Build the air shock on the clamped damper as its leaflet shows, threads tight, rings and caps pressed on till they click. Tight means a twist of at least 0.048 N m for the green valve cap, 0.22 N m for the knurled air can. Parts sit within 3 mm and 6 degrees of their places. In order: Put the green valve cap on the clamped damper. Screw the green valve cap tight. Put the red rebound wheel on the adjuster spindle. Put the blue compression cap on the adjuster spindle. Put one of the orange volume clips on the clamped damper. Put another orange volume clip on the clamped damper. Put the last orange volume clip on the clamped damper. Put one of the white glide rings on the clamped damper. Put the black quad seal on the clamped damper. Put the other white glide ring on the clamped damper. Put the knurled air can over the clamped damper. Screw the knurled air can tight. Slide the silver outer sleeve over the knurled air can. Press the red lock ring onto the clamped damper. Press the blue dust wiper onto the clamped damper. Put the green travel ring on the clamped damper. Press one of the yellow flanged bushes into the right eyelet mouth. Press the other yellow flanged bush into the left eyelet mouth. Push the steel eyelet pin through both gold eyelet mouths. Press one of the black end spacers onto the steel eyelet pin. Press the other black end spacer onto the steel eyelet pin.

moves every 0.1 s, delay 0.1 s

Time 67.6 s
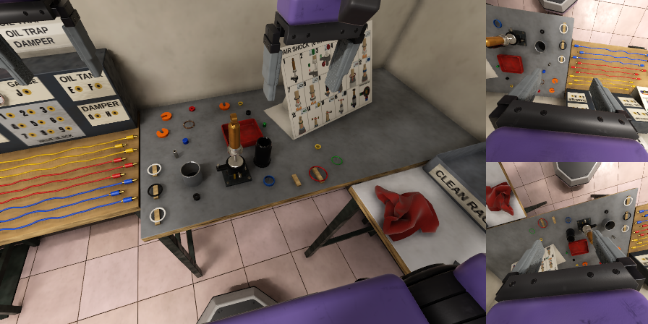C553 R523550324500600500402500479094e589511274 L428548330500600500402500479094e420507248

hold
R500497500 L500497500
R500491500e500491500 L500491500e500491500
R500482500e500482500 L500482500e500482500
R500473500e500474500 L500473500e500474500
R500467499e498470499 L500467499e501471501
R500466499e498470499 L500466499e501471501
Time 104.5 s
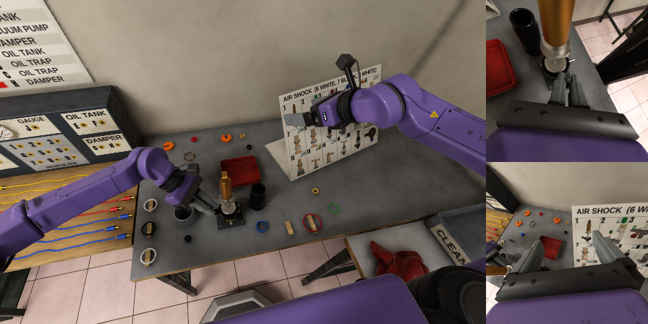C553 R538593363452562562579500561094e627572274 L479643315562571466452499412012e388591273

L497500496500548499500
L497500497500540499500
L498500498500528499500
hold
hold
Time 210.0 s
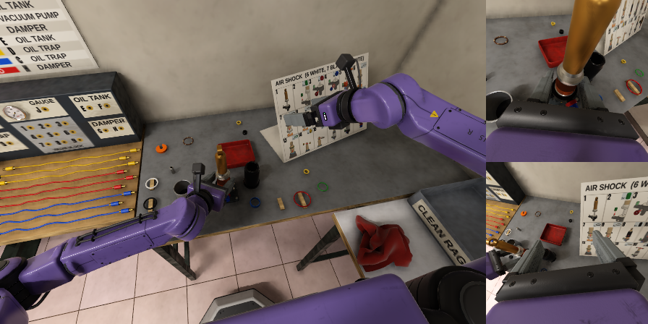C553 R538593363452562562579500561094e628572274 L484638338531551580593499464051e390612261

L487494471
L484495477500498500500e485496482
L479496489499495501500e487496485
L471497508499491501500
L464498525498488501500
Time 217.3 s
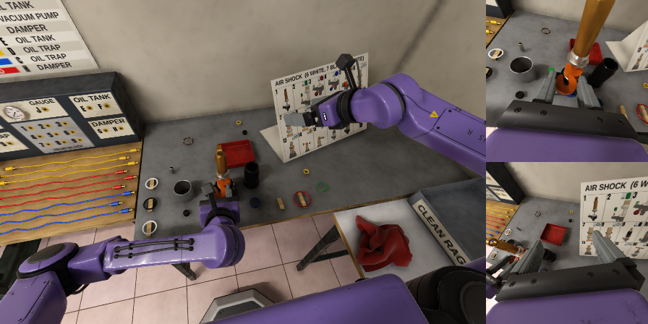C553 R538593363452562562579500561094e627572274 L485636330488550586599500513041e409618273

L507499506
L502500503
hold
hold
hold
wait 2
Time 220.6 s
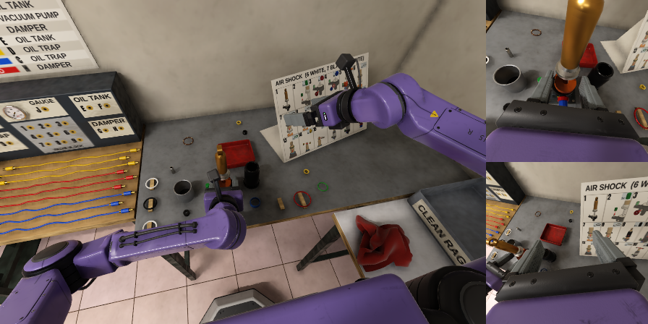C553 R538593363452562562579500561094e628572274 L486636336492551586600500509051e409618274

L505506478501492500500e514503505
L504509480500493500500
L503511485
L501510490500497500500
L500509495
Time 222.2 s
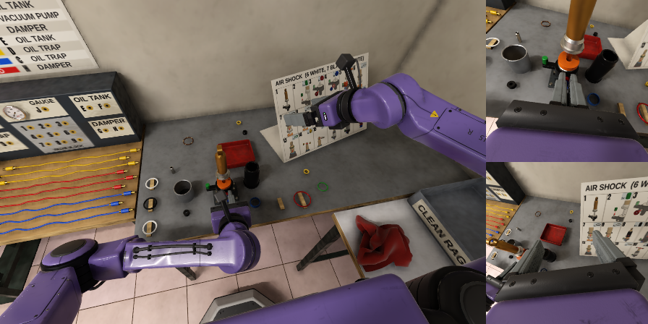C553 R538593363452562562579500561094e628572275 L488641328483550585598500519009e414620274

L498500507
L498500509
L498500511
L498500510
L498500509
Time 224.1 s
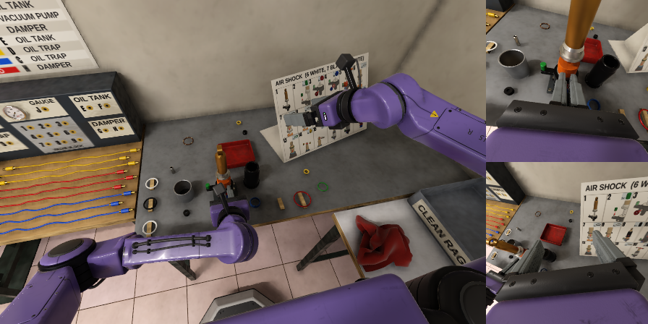C553 R538593363452562562579500561094e627572274 L487640330483550585598500519009e412618275

L464486502e467493486
L451486512497500500500e458491479
L444486518497500499540e454488474
L440486521497500499540e454486470
L439488522497500499540e457485468
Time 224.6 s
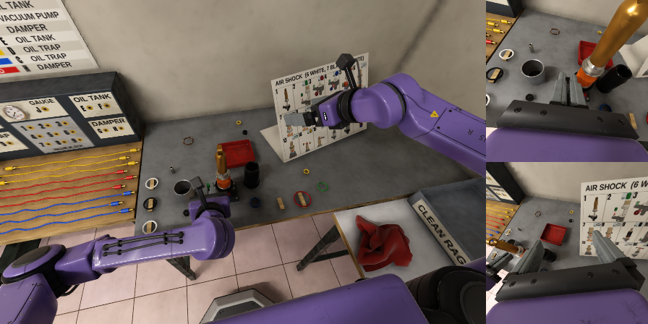C553 R538592363452562562579500561094e628572274 L468634333484554583598500519038e396615267

L440495522497500500526e461486466
L441504521497500500500
L442515521497500499500
L443523520497500499500
L444529520497500499500
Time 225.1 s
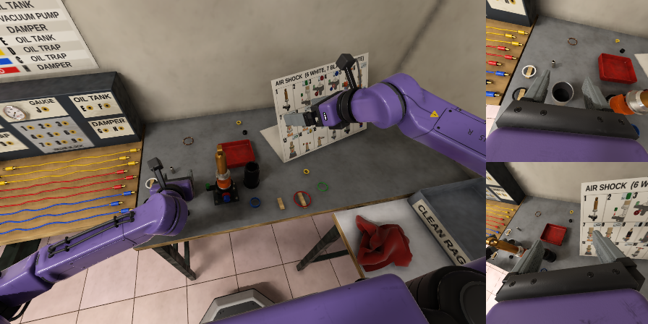C553 R538593363452562562579500561094e628572274 L447635341484557581598500519064e382609253

L444531520497500499500
L447530519497500500500e487494477
L451528517497500499500e491496482
L461521513
L472515509
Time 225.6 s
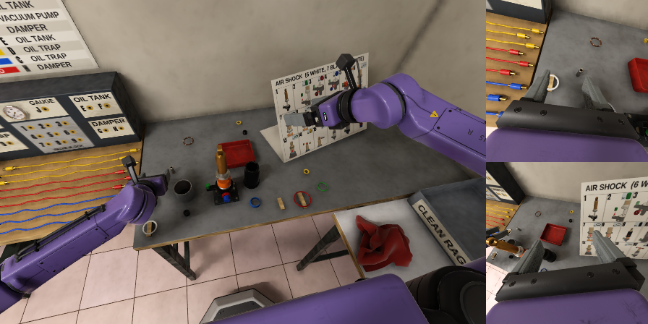C553 R538592363452562562579500561094e628572274 L426647349485561578598500519064e377607244

L484508505499500500500
hold
hold
hold
hold
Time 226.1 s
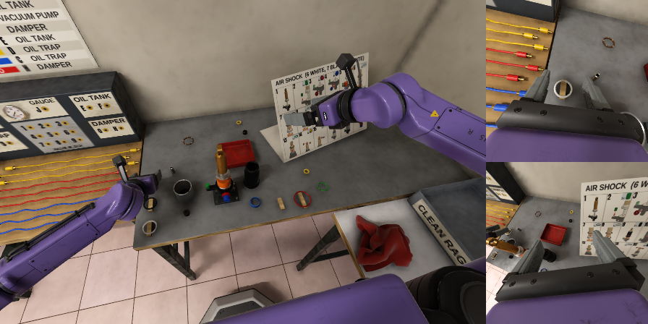C553 R538592363452562562579500561094e628572275 L420650351485562577598500519064e377606243

hold
L500500500
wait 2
L500503500500499500491
L500507500
L500513500
L500517500
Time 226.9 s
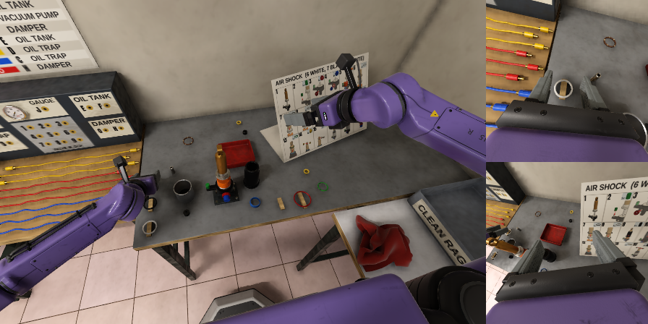C553 R538592363452562562579500561094e628572275 L420652351484562577598500520055e377607244

L500520500
L500519500
L500515500
L500509500
L500505500
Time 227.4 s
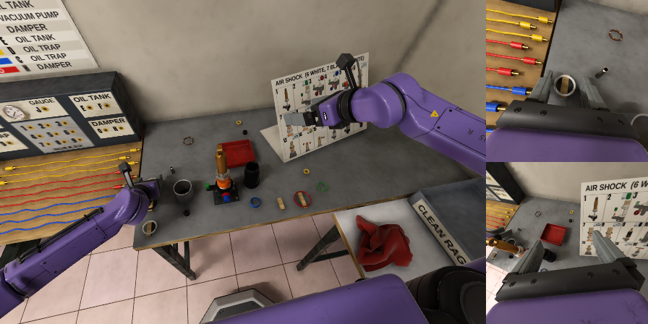C553 R538592363452562562579500561094e628572275 L420658351484562577598500520055e378609244

hold
hold
L500500500500500500483
hold
hold
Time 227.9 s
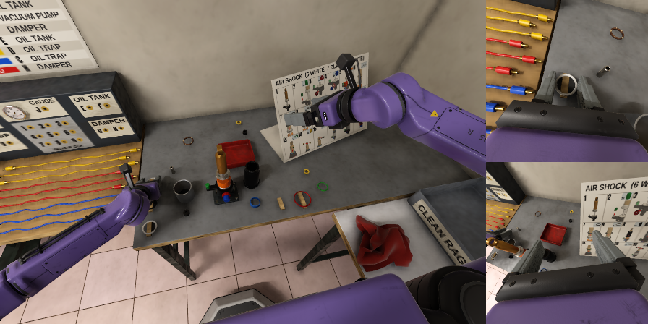C553 R538592363452562562579500561094e628572275 L420659351484562577598500520042e378609244

hold
L500500500501500500494
hold
hold
L500500499500500500500
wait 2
L500500500
L500498500
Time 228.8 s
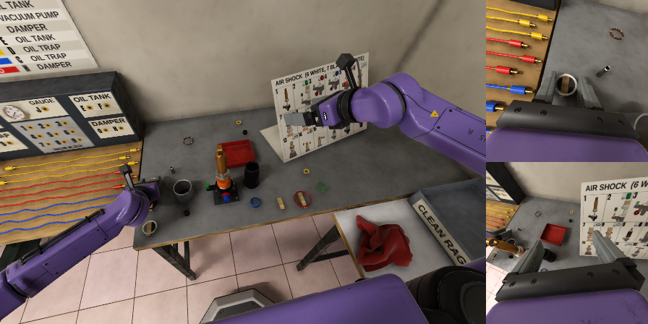C553 R538592363452562562579500561094e628572275 L420659351484561577598500520042e378609243

L500493500
L503485500499502500500
L508474499498504500500
L517465498497510500500e494487502
L529457497496516501500
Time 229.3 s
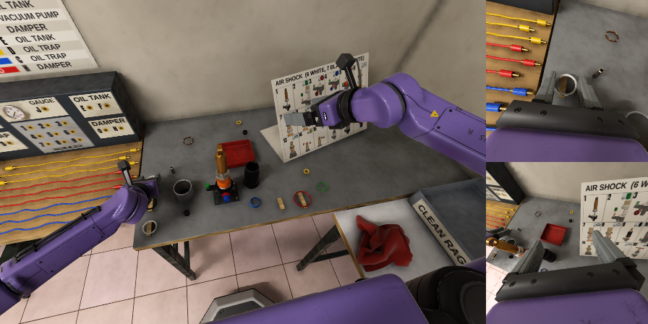C553 R538592363452562562579500561094e628572274 L422652351488563577599500516042e377606244

L539453496495522501500
L547451495494526501500
L551450493494529500500
L553450492494531500500
L554449492496532499500e501484519
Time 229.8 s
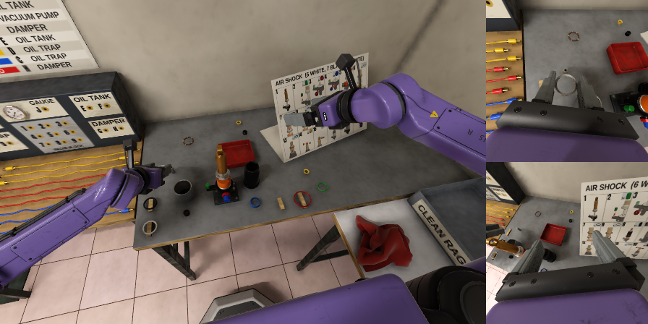C553 R538593363452562562579500561094e628572274 L442631349516569571597502477042e375599249

L555449492497532499500e504487522
L555448492499532498500e507488524
L554448492500532498500e510488527
L554448491501532497500
L554448491502532496500
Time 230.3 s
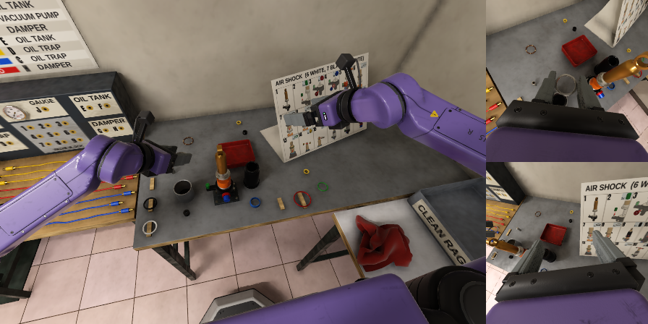C553 R538593363452562562579500561094e628572275 L464611345545569557579499438042e378594258

L554450491503531496500
L554454491504530495500
L550465491504527495500
L543479492504522495500
L532492494503516496500
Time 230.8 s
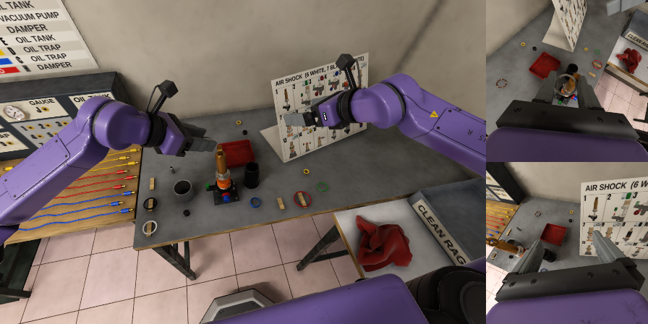C553 R538593363452562562579500561094e627572274 L484596341567563538550499413042e385590270

L520501497502510497500
L510504498
hold
L501502500
hold
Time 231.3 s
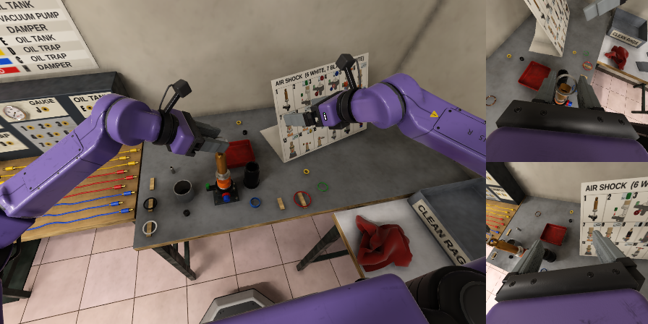C553 R538593363452562562579500561094e628572274 L487597341571562535544500410042e387592272

L500501500
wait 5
L500502500501500500500
L499505499e500507497
L499514499502500498500
L499524499503500496500
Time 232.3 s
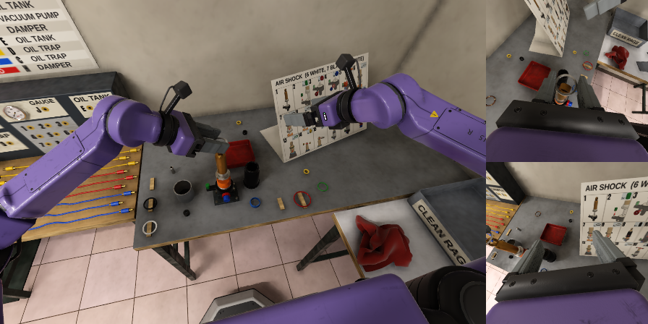C553 R538593363452562562579500561094e628572274 L487598341571561535544500410042e387594271

L499538499504500493500
L498547499505500491500
L498552499505500489500
L499551498505500489500
L499545499504500491500
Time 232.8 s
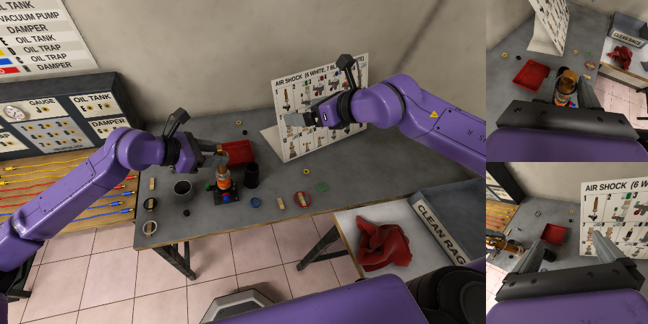C553 R538593363452562562579500561094e628572274 L487614341577551538544500410042e385606262

L499536499503500494500
L499526500
L500518500
L500511500
L500507499e502506497
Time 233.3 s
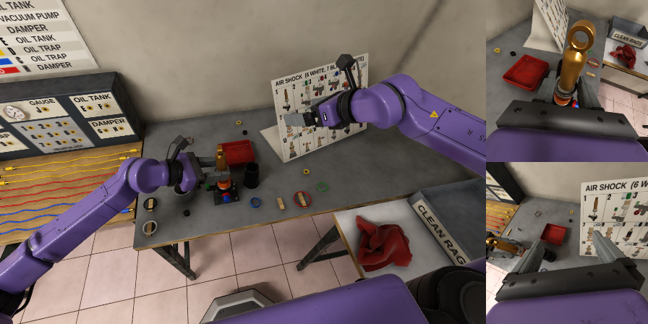C553 R538593363452562562579500561094e628572274 L487627340580544540544500410042e386611257

hold
L499502500
hold
hold
L499500500500500500514
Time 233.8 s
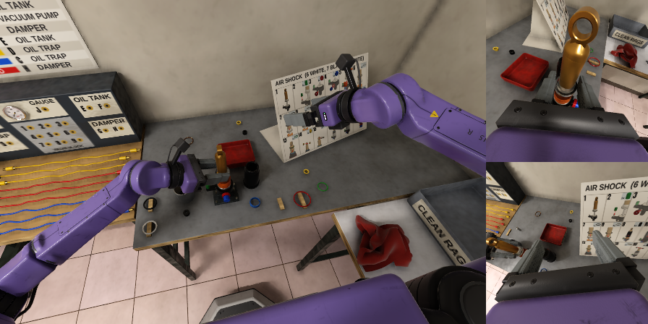C553 R538593363452562562579500561094e627572275 L487628340580544540544500410042e386612257

L499500500500500500509
hold
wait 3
L500499500
L500498500
L501496499
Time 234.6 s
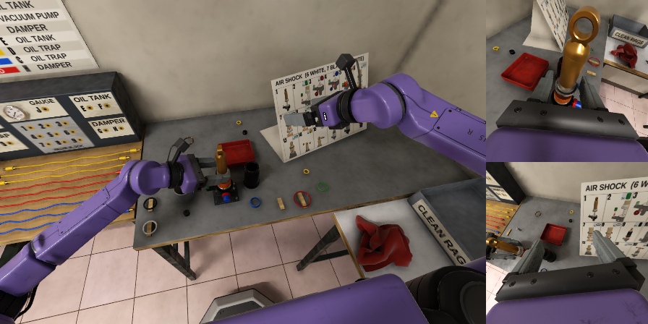C553 R538593363452562562579500561094e628572274 L487628340580544540544500410051e386612257

L501495499
L501495499
L500496500
L500497500
hold
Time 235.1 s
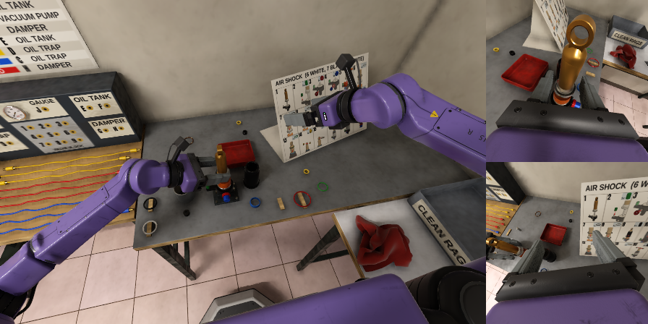C553 R538593363452562562579500561094e628572275 L487626340580544540544500410051e386612257

hold
L500500500500500500486
hold
L500500500
hold
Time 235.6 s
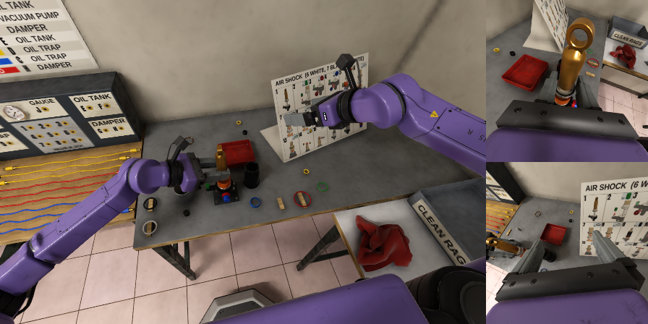C553 R538593363452562562579500561094e628572274 L487626340580544540544500410037e386612257

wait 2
L500501500
L500502500
L500504500
L500504500
L500504500
L500504500
hold
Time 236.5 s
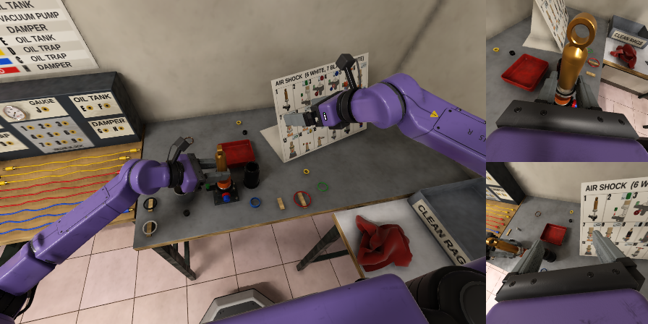C553 R538593363452562562579500561094e628572275 L487627340580544540544501410037e386612257

hold
L496501498
L491498495
L481492491
L472487487
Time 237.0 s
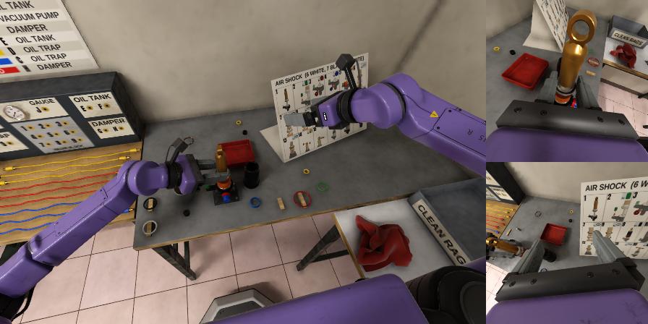C553 R538593363452562562579500561094e627572274 L483626338580544540544500410037e385611255

L462488486499498502500
L455495485497497504500
L447507488495496507500
L442518491493495509481e477472471
L438526493492494511500
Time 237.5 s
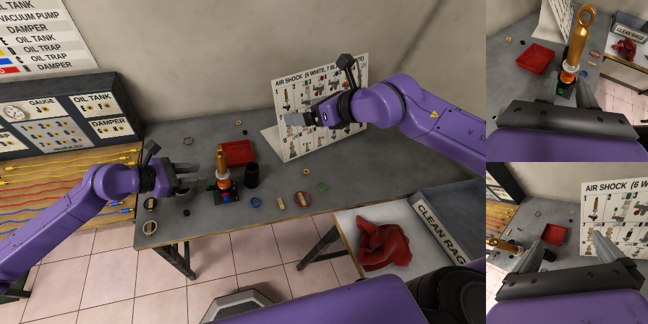C553 R538593363452562562579500561094e628572275 L464627334575552541549499413021e375603244

L435530494492493511500
L435532494492492512500
L434533493492492512500
L434532494492492512500
L435532494492492512500
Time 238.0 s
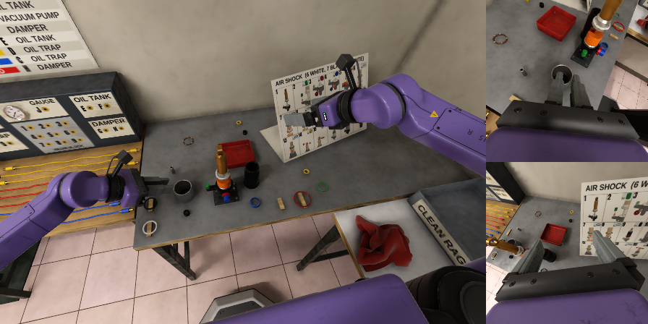C553 R538593363452562562579500561094e628572275 L440638332562566542557499418018e369593234

L438530494492492512500
L442528494493492511500
L454522495494494509500
L466516496496496506500
L481509498498498504500
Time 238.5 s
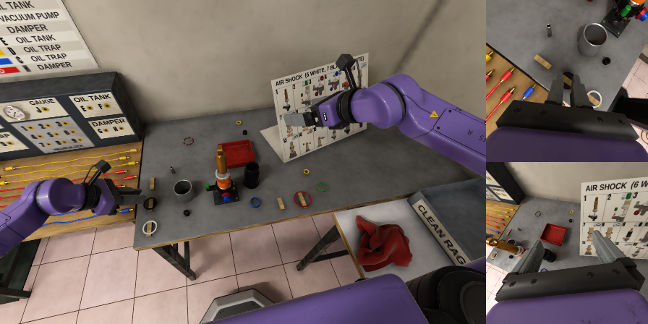C553 R538593363452562562579500561094e628572274 L418649330548578541565500424018e368589229

hold
L497501500
hold
hold
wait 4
L503502502500500500497
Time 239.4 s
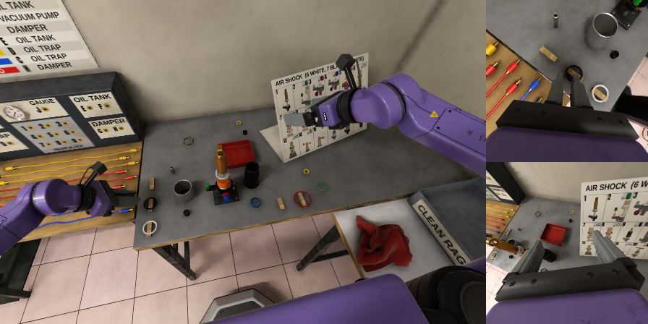C553 R538593363452562562579500561094e628572274 L417650329546579541565501424018e368588229

L506505504e502508505
L510511509500499500500e504514510
L514516512e506518514
L515519513
L514519512
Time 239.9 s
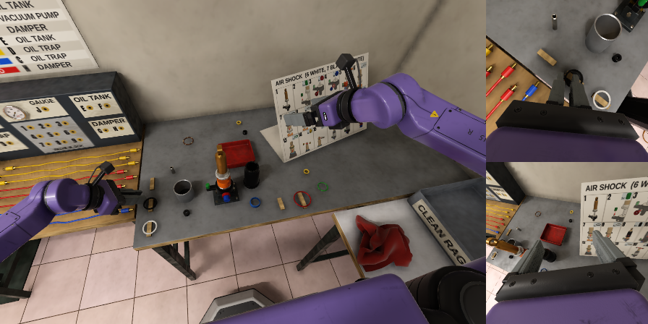C553 R538593363452562562579500561094e628572274 L421655333546579541566500425015e369593233

L510515508
L506511505
hold
hold
hold
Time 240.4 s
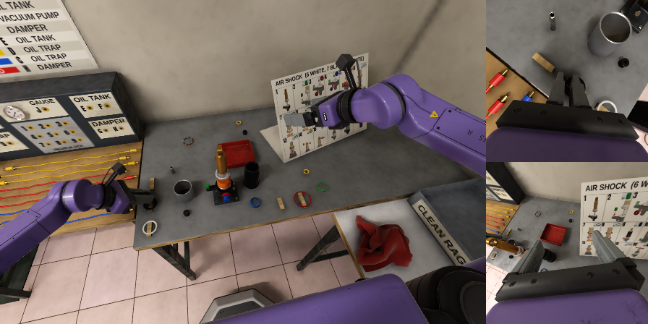C553 R538593363452562562579500561094e628572275 L423658335546579541566501425015e371596235

L500500500499500500485
hold
L500500500
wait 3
L500495500
L501489500
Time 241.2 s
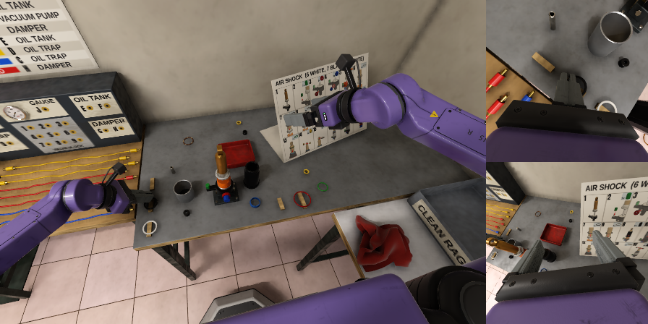C553 R538593363452562562579500561094e628572274 L423658335546579540566500425003e371596236

L504478501500497500500
L510468501499494501500
L519459502498488501500
L528452503497482502500
L536449503497477502500e503498517
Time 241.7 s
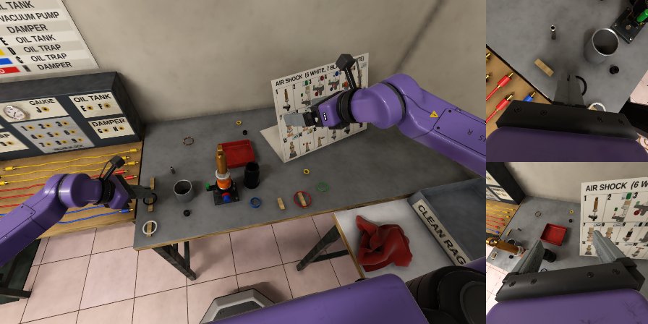C553 R538593363452562562579500561094e628572275 L427648336542580543572499430003e370593237

L540447504497474502500
L541447504498472502500
L542447505498471502500
L542446505500471501500
L543446504501471501500
